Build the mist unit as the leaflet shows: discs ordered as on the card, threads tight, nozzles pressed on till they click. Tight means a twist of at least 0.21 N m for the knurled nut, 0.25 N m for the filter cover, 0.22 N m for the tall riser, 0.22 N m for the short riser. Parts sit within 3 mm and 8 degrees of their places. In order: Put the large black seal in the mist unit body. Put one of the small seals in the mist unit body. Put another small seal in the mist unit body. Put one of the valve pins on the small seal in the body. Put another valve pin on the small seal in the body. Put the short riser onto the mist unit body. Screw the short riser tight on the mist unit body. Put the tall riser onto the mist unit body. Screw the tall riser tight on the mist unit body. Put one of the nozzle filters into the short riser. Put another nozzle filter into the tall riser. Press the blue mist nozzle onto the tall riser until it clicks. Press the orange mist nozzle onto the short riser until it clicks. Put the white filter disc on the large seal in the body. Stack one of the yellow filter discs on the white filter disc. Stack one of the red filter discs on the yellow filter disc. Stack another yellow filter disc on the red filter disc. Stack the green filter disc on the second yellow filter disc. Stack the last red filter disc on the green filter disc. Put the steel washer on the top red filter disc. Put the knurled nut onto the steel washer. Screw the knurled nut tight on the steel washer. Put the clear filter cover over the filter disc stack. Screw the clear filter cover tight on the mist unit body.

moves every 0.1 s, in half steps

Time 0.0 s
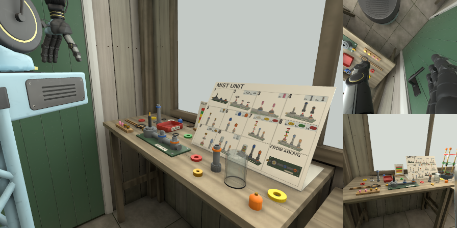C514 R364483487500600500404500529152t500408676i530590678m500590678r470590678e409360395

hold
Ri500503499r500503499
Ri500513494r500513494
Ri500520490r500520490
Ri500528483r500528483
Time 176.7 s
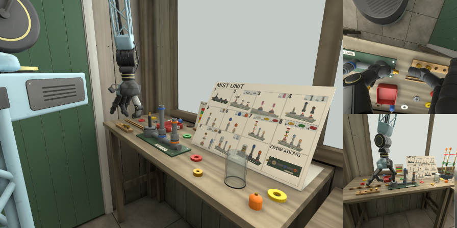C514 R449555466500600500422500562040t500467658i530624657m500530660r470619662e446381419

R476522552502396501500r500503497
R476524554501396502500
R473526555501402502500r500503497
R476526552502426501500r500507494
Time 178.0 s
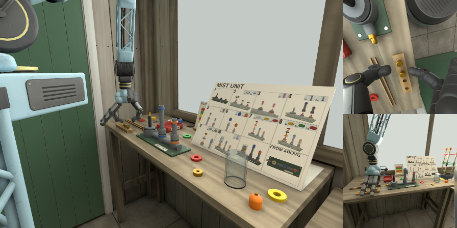C514 R441566483500600500406500467040t500467658i530624657m500530660r470625657e458396430

R501514498t500506500m500495500
R501518498t500505500
R501518498t500503499i500499501m500495498r500498502
R502516499t500499500i500500499m500499500r500501500
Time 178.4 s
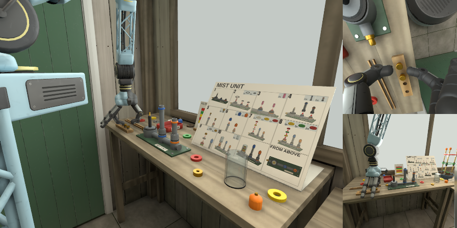C514 R441569483500600500406500467030t500472658i530624657m500526660r470624657e457398432

R502516501i500500499m500498500r500500501
R500516500t500503498i500497502m500492497r500497503
R500512500t500501500i500501499m500500501r500500499
R500506500m500502501r500501499
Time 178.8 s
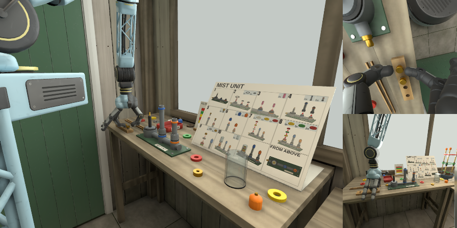C514 R441573483500600500406500467024t500473657i530623658m500521658r470623659e457400434

hold
hold
Rt500502500m500498500
Rt500505500i500501500m500495500
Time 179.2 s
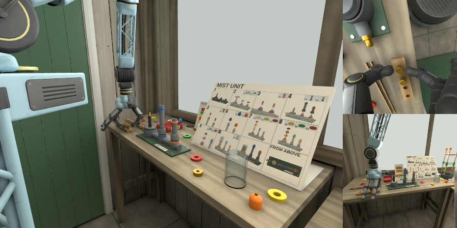C514 R441573483500600500406500467027t500473658i530624657m500524660r470625657e457400434

Rt500505500
Rt500504500m500495500
Rt500503500m500495500
Rt500503500m500495500
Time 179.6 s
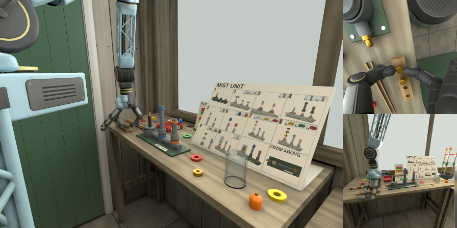C514 R441573483500600500406500467016t500478658i530625657m500517660r470625657e457400434

Rt500503500m500495500
Rt500504500m500495500
Rt500500499m500498499r500499501
Rt500502498i500497503m500496497r500495504
Rt500503497i500492507m500493495r500493506
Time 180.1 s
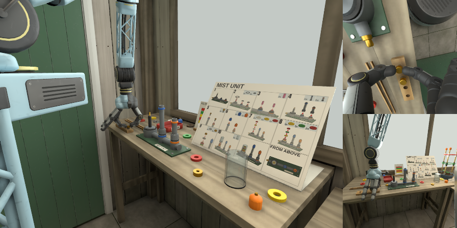C514 R441573483500600500406500467013t500479658i530624657m500515660r470623658e457400434

Ri500491508m500494496r500492506
R500500500t500505498i500491507m500492497r500492506
Ri500491507r500492506
Ri500492505r500492505
